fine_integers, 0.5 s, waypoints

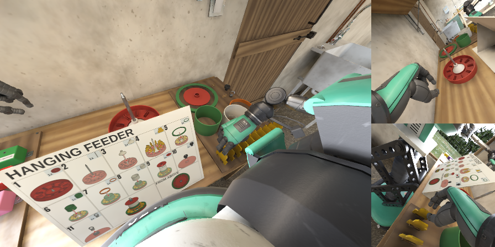R 175 -286 98, 0 10 -99, 5 99 10, 16, tips 15 31 125, 24 62 125, 6 62 125, -10 40 67, -21 39 60. L 558 230 240, 6 -34 -94, -16 93 -34, 5, tips 15 -33 125, 16 -61 126, 6 -44 75, -10 -40 66, -22 -39 60. Base. Head -31 50. Camera 88 -40 518, 50 -33 -80, -52 -85 3
17462,-28633,9779,-860,-31330,-1589,1594,1489,3115,12461,2365,6190,12504,629,6227,12539,-954,4006,6650,-2102,3934,5956,55774,23028,23965,-2688,30498,-5358,467,1459,-3281,12458,1558,-6123,12560,583,-4374,7460,-1002,-4012,6634,-2163,-3904,5986,0,0,0,-5487,8781

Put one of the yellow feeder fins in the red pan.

17334,-28399,7413,-861,-31287,-1774,1612,1542,3114,12504,2370,6209,12510,629,6238,12489,-956,4009,6666,-2083,3930,6031,55776,23025,23965,-2701,30517,-5341,442,1473,-3287,12445,1544,-6167,12564,572,-4363,7406,-984,-4031,6593,-2147,-3903,5988,8,10,0,-5484,8779
